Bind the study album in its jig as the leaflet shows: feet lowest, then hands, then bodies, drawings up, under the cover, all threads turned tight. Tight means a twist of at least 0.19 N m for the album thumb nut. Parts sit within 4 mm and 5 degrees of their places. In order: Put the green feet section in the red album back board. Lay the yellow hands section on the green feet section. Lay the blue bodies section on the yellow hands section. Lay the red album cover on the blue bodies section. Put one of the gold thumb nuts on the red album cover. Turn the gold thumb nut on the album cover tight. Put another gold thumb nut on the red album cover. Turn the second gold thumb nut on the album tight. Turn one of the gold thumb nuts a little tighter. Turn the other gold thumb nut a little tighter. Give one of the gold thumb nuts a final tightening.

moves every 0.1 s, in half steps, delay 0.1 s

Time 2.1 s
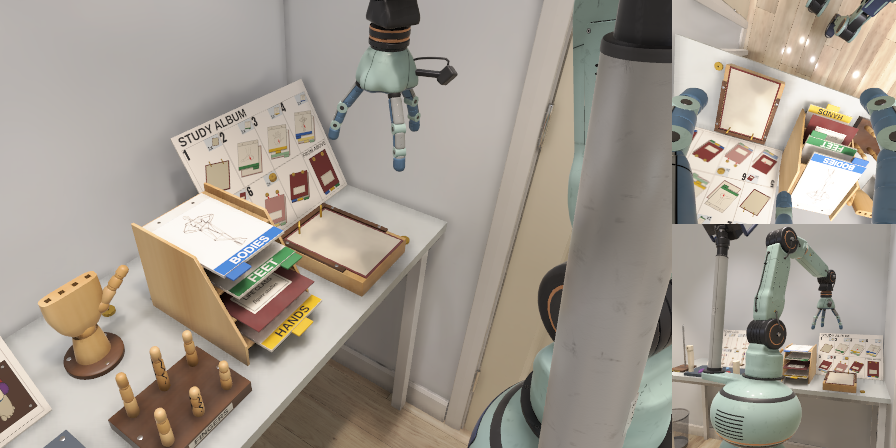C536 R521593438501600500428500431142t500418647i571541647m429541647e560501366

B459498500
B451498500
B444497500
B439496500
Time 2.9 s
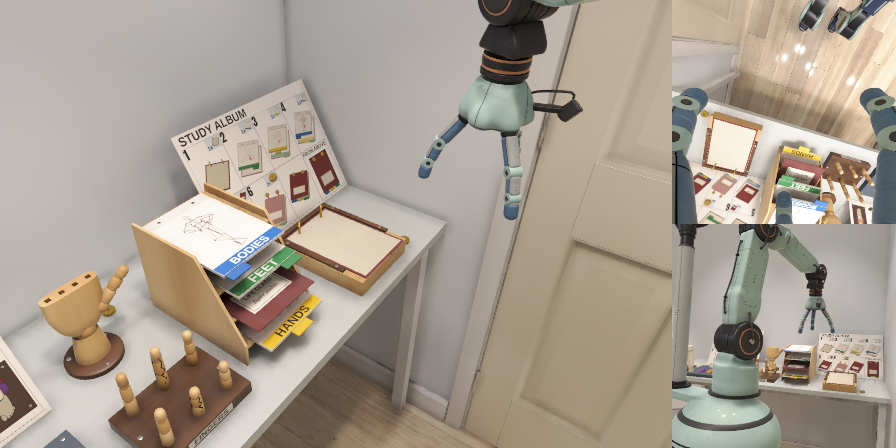C536 R556592405500600500428500431142t500418647i571541647m429541647e592501335

B439497500
B444497500
B450497500
B458498500
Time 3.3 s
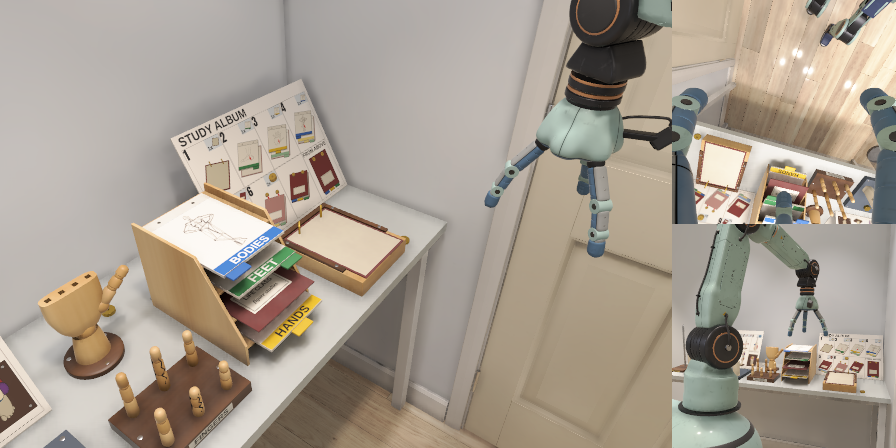C536 R576592387500600500428500431142t500418647i571541647m429541647e612501316

B467498500
B477499500
B487499500
hold
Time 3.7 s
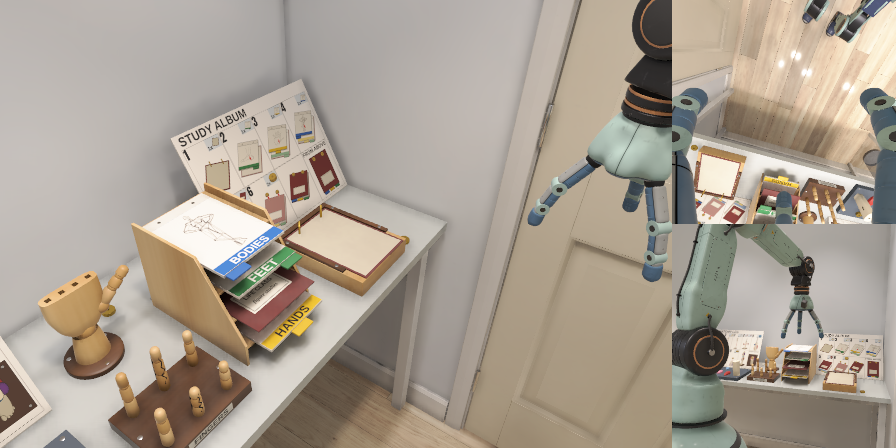C536 R585592378500600500428500431142t500418647i571541647m429541647e623501306

hold
hold
hold
hold
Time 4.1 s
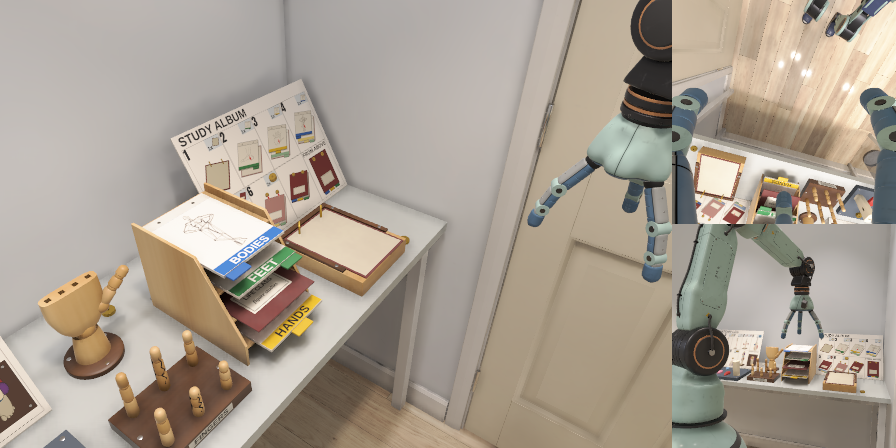C536 R585592378500600500428500431142t500418647i571541647m429541647e624501305

hold
hold
R484514519505510503500t500504500i496498500m504498500
R469528537511522506500t500512500i490494500m510494500
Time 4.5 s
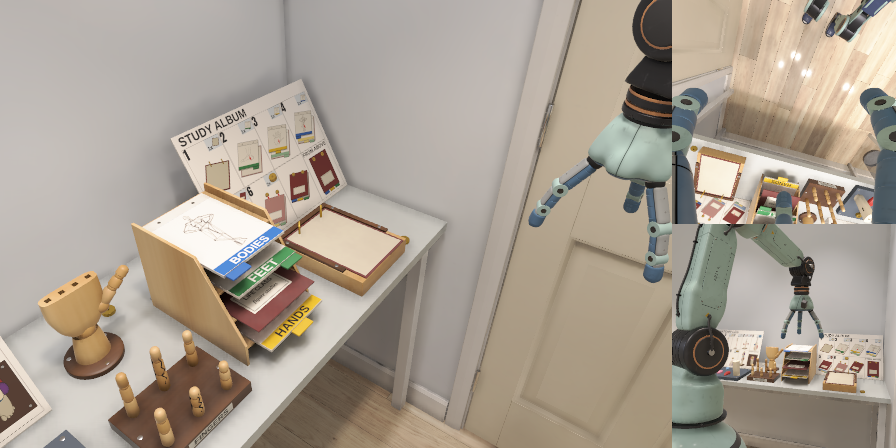C536 R585593379500600501427500431142t500418647i571541647m429541647e624501305

R455542555516532510500i490494500m510494500
R443550565522538516500t500510499i491495499m509495499
R435552569523542520500t500507500i491495500m509495500
R433550566520542523500t500506500i490495500m510495500
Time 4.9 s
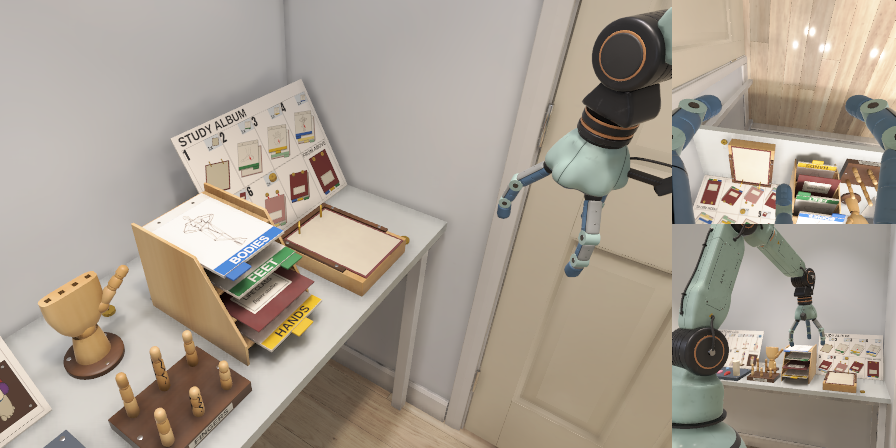C536 R574602391493599514412501452120t500432647i559534647m441534647e619504312

R430552563519542526500t500505500i490494500m510494500
R427552560520542530500t500506500i490494500m510494500
R426548555517540533500t500507500i490494500m510494500
R428546551514540535500t500508500i490494500m510494500
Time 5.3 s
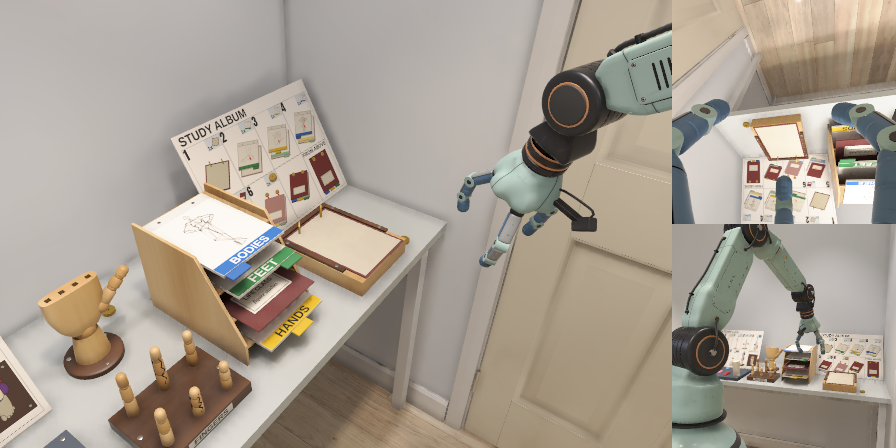C536 R558613405481593531403487481098t500439647i547527647m453527647e612510321

R427544547511538538500t500508500i490494500m510494500
R427542541511538541500t500509500i490494500m510494500
R428540536510536542500t500509500i490494500m510494500
R428538527507532542500t500509500i489494500m511494500
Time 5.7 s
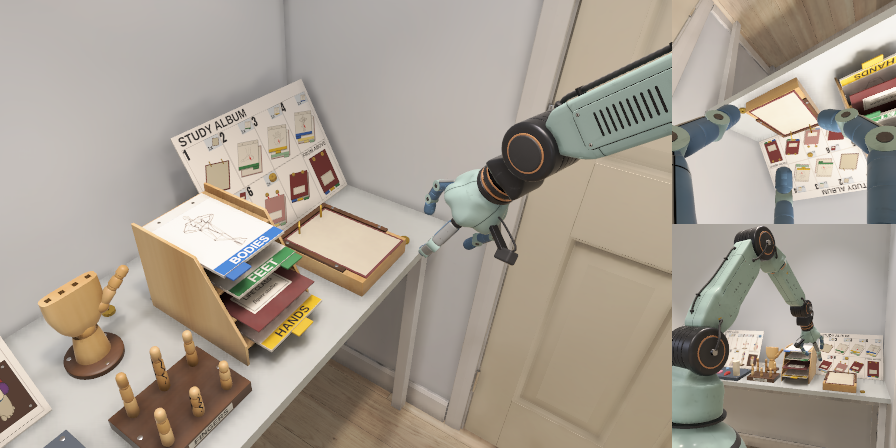C536 R542623415468583545408461506073t500449647i536520647m464521647e604517329

R435534522504528541500t500512500i490494500m510494500
R441528517503524537500t500512500i495497500m505497500
R442526513501522538500t500512500i496498500m504498500
R438528508498522544500t500506500
